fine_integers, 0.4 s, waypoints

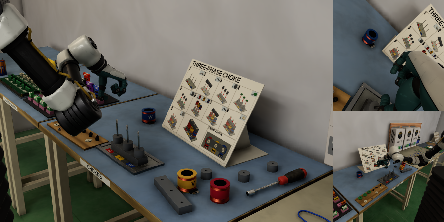R 400 -455 168, -1 -2 -100, 58 -81 1, 27, tips 16 18 106, 16 76 108, 6 44 74, -10 40 66, -21 40 60. Base. Camera -1042 -489 663, 93 -10 -35, -11 -99 -1
40038,-45492,16838,29757,9610,-276,2723,1585,1780,10625,1607,7628,10771,634,4379,7428,-963,3980,6619,-2118,3952,5955,0,0,0

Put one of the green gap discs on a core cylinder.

49581,-35839,9733,26949,16145,-96,2755,1576,1777,10614,1601,7564,10729,638,4361,7463,-976,4051,6555,-2184,3939,5874,12,10,3
